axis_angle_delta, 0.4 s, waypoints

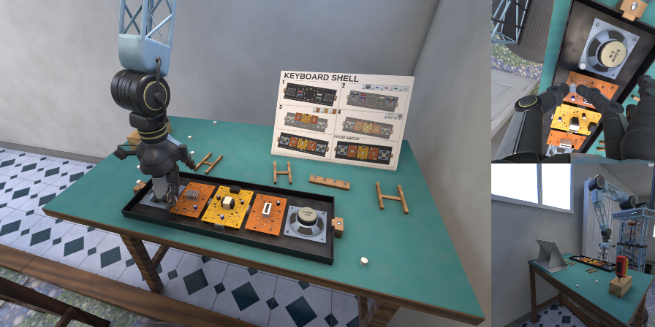R 393 -2 81, 0 0 -100, 89 46 0, 11, tips 0 -19 176, 30 116 164, 0 15 178, -30 116 164. Base. Camera 87 -413 523, 69 41 -60, 48 -88 -4

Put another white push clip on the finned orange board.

position: 0.0 -0.3 -1.8; rotation: -0.87 -0.49 -0.06 0.2; gripper: 0.0; thumb: 0.0 0.2 -0.1; index: 0.0 0.1 -0.1; middle: 0.0 -0.4 -0.1; ring: 0.0 0.0 0.0
base: 0.0 0.0 0.0
